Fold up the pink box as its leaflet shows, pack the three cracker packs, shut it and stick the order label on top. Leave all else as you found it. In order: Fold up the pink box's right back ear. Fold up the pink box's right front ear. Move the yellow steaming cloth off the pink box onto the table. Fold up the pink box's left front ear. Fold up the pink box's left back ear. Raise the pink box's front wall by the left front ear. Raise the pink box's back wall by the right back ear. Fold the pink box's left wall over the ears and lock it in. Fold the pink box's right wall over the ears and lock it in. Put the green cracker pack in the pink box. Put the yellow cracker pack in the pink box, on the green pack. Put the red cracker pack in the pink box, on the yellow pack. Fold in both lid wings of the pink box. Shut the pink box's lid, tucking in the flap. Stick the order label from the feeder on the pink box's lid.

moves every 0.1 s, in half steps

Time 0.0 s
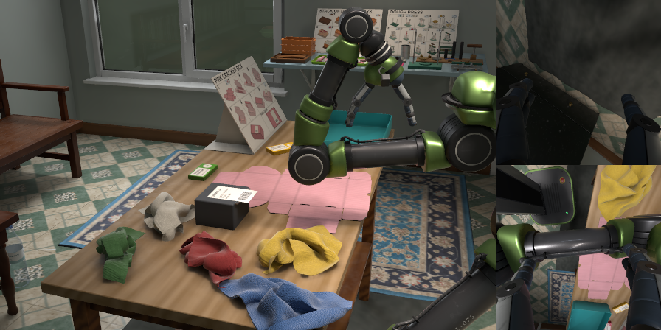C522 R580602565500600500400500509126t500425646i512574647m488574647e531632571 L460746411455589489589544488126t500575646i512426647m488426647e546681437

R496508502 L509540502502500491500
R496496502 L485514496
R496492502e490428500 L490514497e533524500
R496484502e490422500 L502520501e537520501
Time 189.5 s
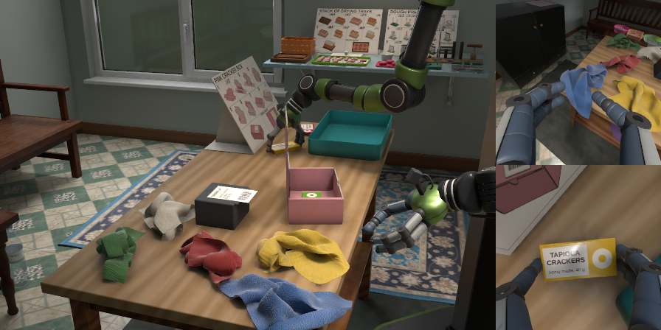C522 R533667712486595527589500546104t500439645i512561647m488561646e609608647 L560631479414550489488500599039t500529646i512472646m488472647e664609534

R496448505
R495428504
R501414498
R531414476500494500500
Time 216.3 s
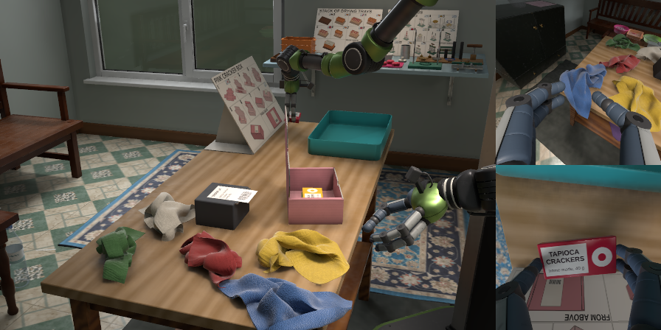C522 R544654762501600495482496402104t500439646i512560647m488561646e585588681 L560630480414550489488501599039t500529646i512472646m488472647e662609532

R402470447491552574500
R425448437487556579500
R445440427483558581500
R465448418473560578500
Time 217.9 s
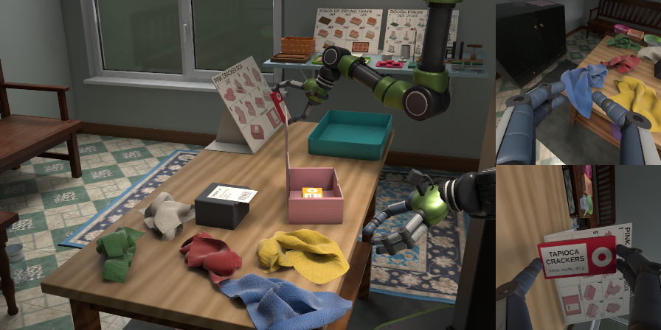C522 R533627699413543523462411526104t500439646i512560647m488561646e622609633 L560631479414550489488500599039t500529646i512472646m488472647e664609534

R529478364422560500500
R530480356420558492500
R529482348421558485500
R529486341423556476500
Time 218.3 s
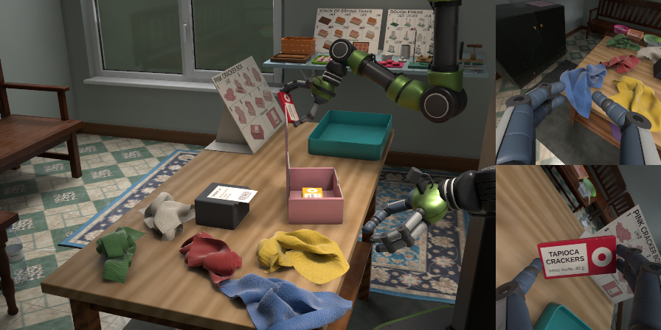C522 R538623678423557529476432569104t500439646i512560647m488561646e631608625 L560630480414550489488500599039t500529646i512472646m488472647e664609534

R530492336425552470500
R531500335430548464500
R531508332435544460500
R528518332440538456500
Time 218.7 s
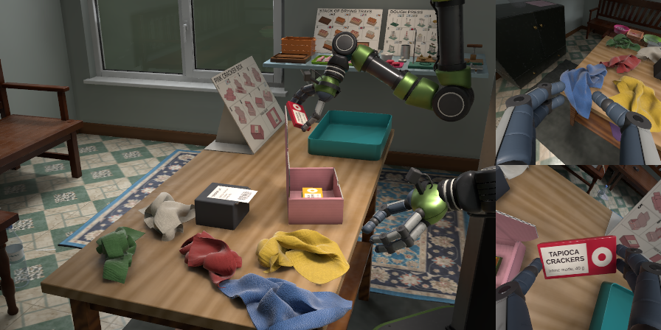C522 R543622652442578522488465593104t500439646i512560647m488561646e638607626 L560631479414550489488500599039t500529646i512472646m488472647e663609533

R527526334446534456500
R524538337454530457500
R522548337460526460500
R517560339468520466500
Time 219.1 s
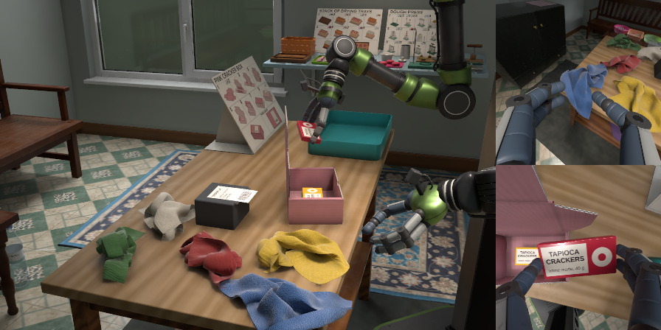C522 R547627626463593509499490599104t500439646i512560647m488561646e640607631 L560631479414550489488500599039t500529646i512472646m488472647e663609533

R514570344475516471500
R510576356481512478500
R505578372487508485500
R502566403490504490500
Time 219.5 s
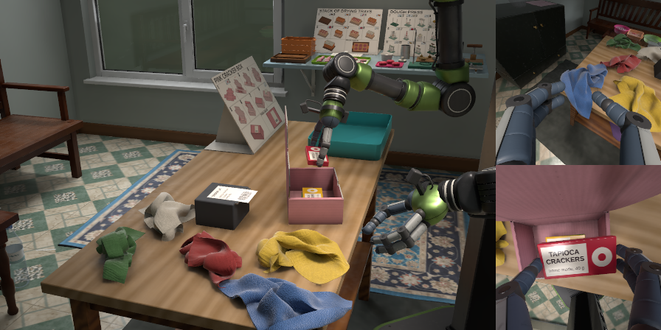C522 R550637604475597502505499600104t500439646i512560647m488561646e641607637 L560631479414550489488500599039t500529646i512472646m488472647e664609534

R497550435
R497532465
hold
hold
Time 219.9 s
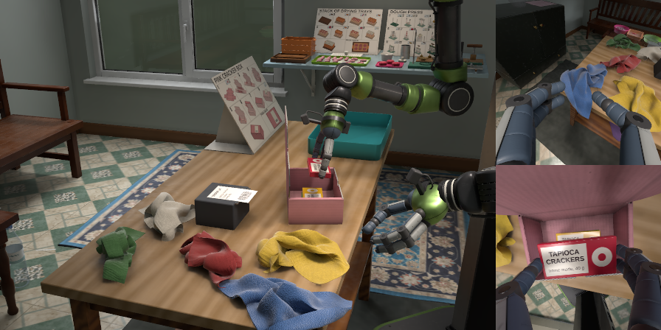C522 R550641598477597500506501600104t500439646i512560647m488561646e640607639 L560631479414550489488500599039t500529646i512472646m488472647e664609534

hold
hold
R483516499
R473526499503502500500
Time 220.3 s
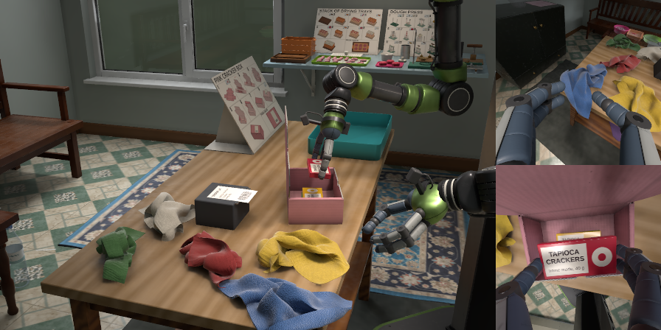C522 R550642598476597500506501600104t500439646i512560647m488561646e640607639 L560631479414550489488500599039t500529646i512472646m488472647e663609534

R470540500
R477552500
R487574500
R494590501
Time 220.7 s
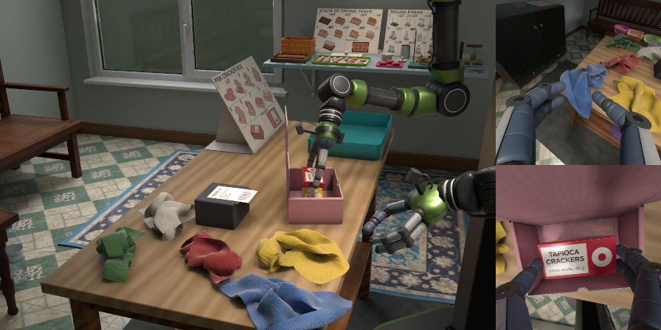C522 R546650598477597501507500600104t500439646i512560647m488561646e637608639 L560631479414550489488500599039t500529646i512472646m488472647e663609534

R499584502
R498564503
R498540503
R496522502
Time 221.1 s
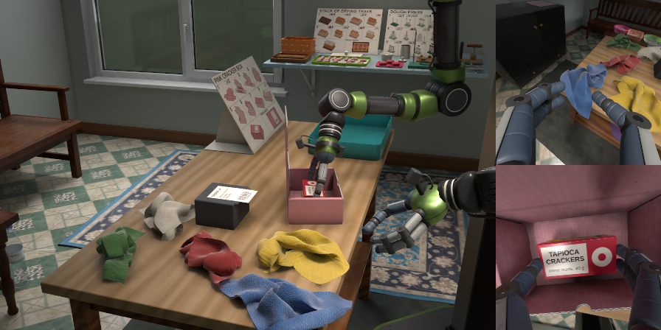C522 R546658598476597501507500600104t500439646i512560647m488561646e638608639 L560631479414550489488500599039t500529646i512472646m488472647e663609534

hold
hold
hold
R496510502t500509501i500493501m500494501
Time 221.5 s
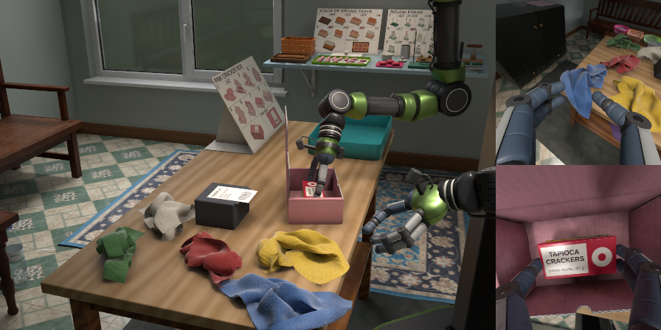C522 R546659598476597501507500600104t500439646i512560647m488561646e638608639 L560631479414550489488500599039t500529646i512472646m488472647e663609534

Rt500503500i500498500m500498500
Rt500499500i500501500m500501500
Rt500498500i500502500m500502500
R496504502t500497500i500503500m500503500
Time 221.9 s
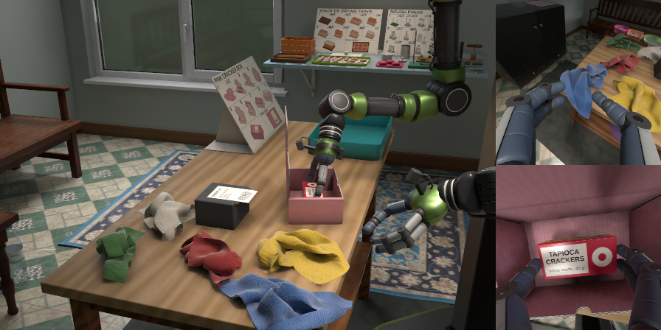C522 R546659598476597501507500600109t500437645i512563646m488563646e638608639 L560631479414550489488500599039t500529646i512472646m488472647e663609534

R496498502t500496500i500504500m500504500
R496480502t500493500i500506500m500506500
R496462502i500505500
R496446502
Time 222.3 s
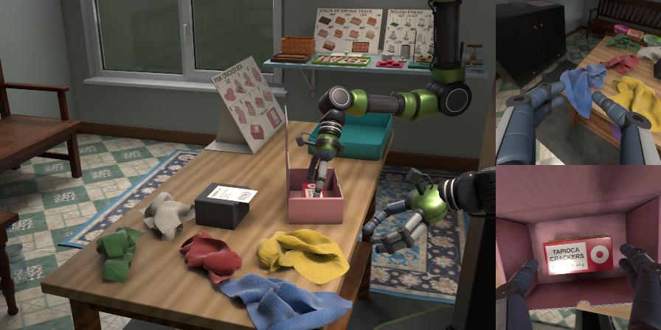C522 R546655598476597501506500600122t500430645i512569646m488569646e638608639 L560631479414550489488500599039t500529646i512472646m488472647e663609534

R496440502
R496454502
hold
hold
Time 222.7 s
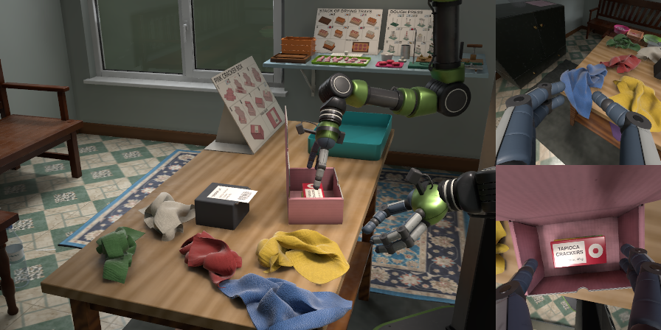C522 R546648598476597501507500600123t500429645i512569646m488570646e638608639 L560631479414550489488500599039t500529646i512472646m488472647e663609534

hold
hold
hold
R500494487498486519500t500509500i500491500m500490500 L481518521503514500500
